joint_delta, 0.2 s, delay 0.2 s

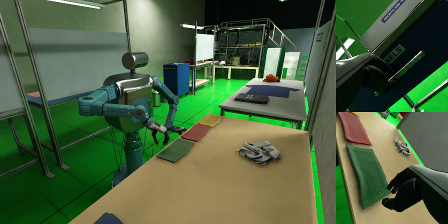R joints 102 62 -100 102 85 -45 7, 557 -264 911, 0 0 -100, 82 58 0, 23, tips 15 27 124, 21 66 125, 4 66 125. L joints 30 46 -91 94 -71 -77 130, 445 241 684, 76 3 -65, -65 -2 -76, 0, tips 16 -43 123, 21 -55 124, 4 -52 124. Torso joints 248. Base. Camera 1155 -978 1435, -57 75 -34, 81 59 -3

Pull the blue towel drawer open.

R500503500504498501502499t500500500 L488508497520489483493500t504471483i498522489m501510494 B500500500
